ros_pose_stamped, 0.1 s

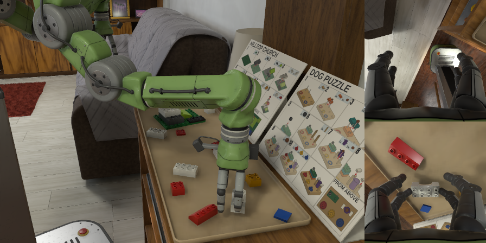R 313 -584 46, 0 0 -100, 72 70 0, 76, tips 18 -46 147, 18 46 147, -18 37 146, -18 -38 147. L 393 319 190, 0 0 -100, 0 -100 0, 126, tips 18 74 147, 18 -74 147, -18 -74 147, -18 74 147. Base. Camera -147 -1058 523, 52 75 -41, 83 -56 0
right_pose: {position: {x: 0.3130, y: -0.5841, z: 0.0462}, orientation: {x: 0.390, y: 0.921, z: -0.002, w: 0.001}}
right_gripper: {position: 0.0757}
right_thumb: {thumb_x: 0.0181, thumb_y: -0.0462, thumb_z: 0.1468}
right_index: {index_x: 0.0184, index_y: 0.0455, index_z: 0.1468}
right_middle: {middle_x: -0.0184, middle_y: 0.0372, middle_z: 0.1464}
right_ring: {ring_x: -0.0184, ring_y: -0.0376, ring_z: 0.1467}
left_pose: {position: {x: 0.3926, y: 0.3192, z: 0.1900}, orientation: {x: -1.000, y: 0.000, z: 0.000, w: 0.002}}
left_gripper: {position: 0.1261}
left_thumb: {thumb_x: 0.0184, thumb_y: 0.0740, thumb_z: 0.1466}
left_index: {index_x: 0.0184, index_y: -0.0741, index_z: 0.1465}
left_middle: {middle_x: -0.0184, middle_y: -0.0741, middle_z: 0.1465}
left_ring: {ring_x: -0.0184, ring_y: 0.0741, ring_z: 0.1465}
base: {forward: 0.0000, left: 0.0000, turn_left: 0.000}

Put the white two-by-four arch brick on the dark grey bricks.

right_pose: {position: {x: 0.3259, y: -0.5456, z: 0.0696}, orientation: {x: 0.422, y: 0.907, z: -0.001, w: 0.001}}
right_gripper: {position: 0.0761}
right_thumb: {thumb_x: 0.0181, thumb_y: -0.0465, thumb_z: 0.1468}
right_index: {index_x: 0.0184, index_y: 0.0459, index_z: 0.1468}
right_middle: {middle_x: -0.0184, middle_y: 0.0243, middle_z: 0.1444}
right_ring: {ring_x: -0.0184, ring_y: -0.0240, ring_z: 0.1446}
left_pose: {position: {x: 0.3925, y: 0.3196, z: 0.1899}, orientation: {x: -1.000, y: 0.000, z: 0.000, w: 0.001}}
base: {forward: -0.0001, left: 0.0000, turn_left: 0.000}
